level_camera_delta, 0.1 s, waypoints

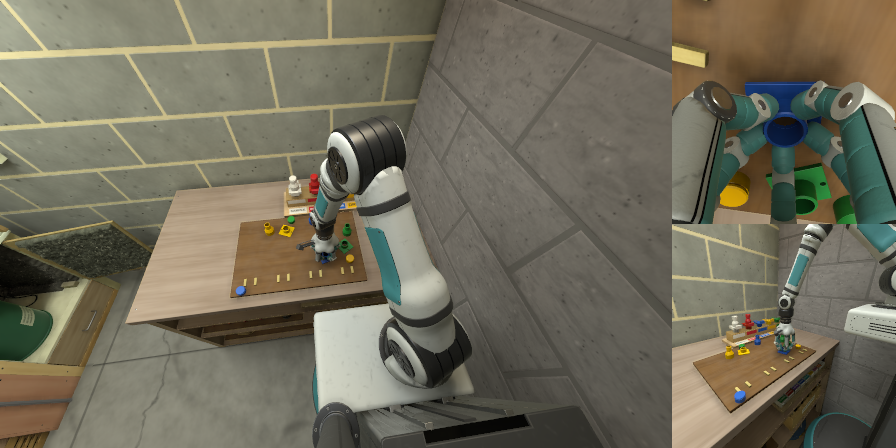R -41 838 446, 0 100 0, 53 0 85, 25, tips 0 -20 146, 20 -6 146, 13 17 146, -13 16 146, -18 -6 146. Base. Head -7 54. Camera 876, 0 81 58, 100 0 0

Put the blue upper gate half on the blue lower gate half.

R500500500500500500485t500525483i466510474m477470473r521472474l535512472 B500501500
